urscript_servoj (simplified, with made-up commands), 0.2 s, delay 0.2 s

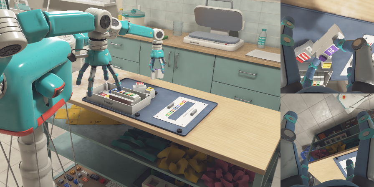R joints 129 58 -96 102 -50 87 154, 391 -150 367, 0 0 -100, 0 100 0, 126, tips 0 -73 123, 72 0 123, 0 72 123, -72 0 123. L joints 76 85 -104 41 -48 76 2, 425 712 138, 9 -11 -99, 79 61 0, 38, tips 0 26 121, 76 0 122, 0 -25 121, -76 0 121. Torso joints 449. Base. Camera 751 -1025 756, -22 89 -40, 97 25 4
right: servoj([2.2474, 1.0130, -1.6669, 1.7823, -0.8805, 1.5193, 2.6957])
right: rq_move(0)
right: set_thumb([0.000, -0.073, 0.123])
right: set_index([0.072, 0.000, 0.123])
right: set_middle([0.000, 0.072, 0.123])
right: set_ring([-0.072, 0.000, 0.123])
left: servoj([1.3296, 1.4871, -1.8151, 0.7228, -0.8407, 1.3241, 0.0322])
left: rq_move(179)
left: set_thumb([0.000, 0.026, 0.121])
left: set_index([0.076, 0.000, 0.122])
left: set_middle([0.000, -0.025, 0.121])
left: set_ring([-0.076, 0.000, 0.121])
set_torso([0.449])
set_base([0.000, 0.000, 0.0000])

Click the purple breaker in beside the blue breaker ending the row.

left: servoj([1.3490, 1.4977, -1.8136, 0.7306, -0.8533, 1.3409, 0.0400])
left: rq_move(208)
left: set_thumb([0.000, -0.010, 0.096])
left: set_middle([0.000, 0.021, 0.081])
left: set_ring([-0.075, 0.000, 0.122])
set_base([0.000, 0.000, -0.0005])
